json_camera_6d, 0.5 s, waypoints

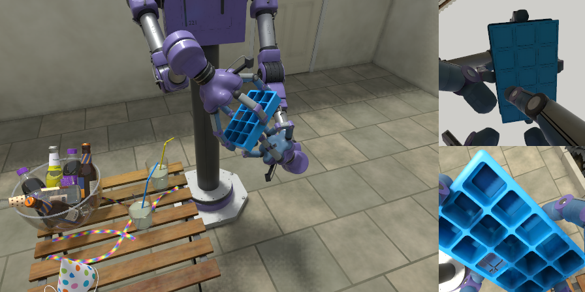R 87 -82 848, 65 54 53, -54 82 -18, 182, tips 0 -102 177, 59 2 178, 0 100 179, -63 2 179. L 123 -43 929, -62 -39 -68, 20 76 -61, 15, tips 0 0 179, 35 0 132, 0 -34 132, -34 0 132. Camera 867, 0 -78 -63
{"right": {"position": [0.087, -0.082, 0.848], "rotation": [0.533, 0.168, -0.830, -0.537, 0.825, -0.178], "gripper": 0.182, "thumb": [0.000, -0.102, 0.177], "index": [0.059, 0.002, 0.178], "middle": [0.000, 0.100, 0.179], "ring": [-0.063, 0.002, 0.179]}, "left": {"position": [0.123, -0.043, 0.929], "rotation": [-0.760, 0.516, 0.394, 0.199, 0.763, -0.615], "gripper": 0.015, "thumb": [0.000, 0.000, 0.179], "index": [0.035, 0.000, 0.132], "middle": [0.000, -0.034, 0.132], "ring": [-0.034, 0.000, 0.132]}}

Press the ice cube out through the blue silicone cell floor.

{"right": {"position": [0.087, -0.083, 0.848], "rotation": [0.533, 0.167, -0.829, -0.536, 0.826, -0.177], "gripper": 0.167, "thumb": [0.000, -0.067, 0.181], "index": [0.027, -0.001, 0.167], "middle": [-0.001, 0.055, 0.181], "ring": [-0.026, -0.002, 0.167]}, "left": {"position": [0.109, -0.054, 0.917], "rotation": [-0.760, 0.516, 0.394, 0.199, 0.763, -0.615], "gripper": 0.015, "thumb": [0.000, 0.000, 0.178], "index": [0.035, 0.000, 0.132], "middle": [0.000, -0.035, 0.132], "ring": [-0.034, 0.000, 0.132]}}
